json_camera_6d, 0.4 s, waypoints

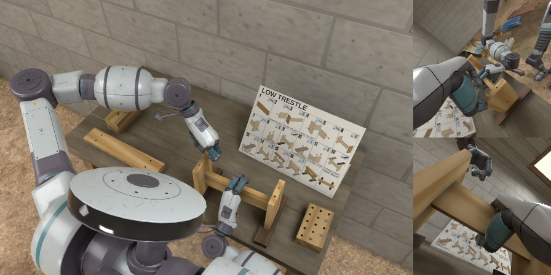R 133 164 1316, 51 -55 66, 5 -75 -66, 24, tips 22 29 149, 30 82 152, 7 65 150. L 3 59 1246, 13 60 79, -70 -51 50, 8, tips 24 -38 133, 27 -78 135, 9 -55 92. Base. Camera 1222, -4 -64 -77
{"right": {"position": [0.133, 0.164, 1.316], "rotation": [-0.856, -0.371, 0.360, 0.046, -0.749, -0.661], "gripper": 0.024, "thumb": [0.022, 0.029, 0.149], "index": [0.030, 0.082, 0.152], "middle": [0.007, 0.065, 0.150]}, "left": {"position": [0.003, 0.059, 1.246], "rotation": [-0.706, 0.616, -0.350, -0.697, -0.513, 0.501], "gripper": 0.008, "thumb": [0.024, -0.038, 0.133], "index": [0.027, -0.078, 0.135], "middle": [0.009, -0.055, 0.092]}, "base": [0.000, 0.000, 0.000]}

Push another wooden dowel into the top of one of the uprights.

{"right": {"position": [0.133, 0.164, 1.316], "rotation": [-0.858, -0.367, 0.358, 0.044, -0.749, -0.661], "gripper": 0.009, "thumb": [0.025, 0.072, 0.134], "index": [0.030, 0.066, 0.148], "middle": [0.007, 0.057, 0.147]}, "left": {"position": [0.007, 0.066, 1.247], "rotation": [-0.708, 0.563, -0.426, -0.704, -0.522, 0.481], "gripper": 0.007, "thumb": [0.024, -0.038, 0.133], "index": [0.027, -0.078, 0.135], "middle": [0.009, -0.055, 0.093]}, "base": [0.000, 0.000, 0.000]}
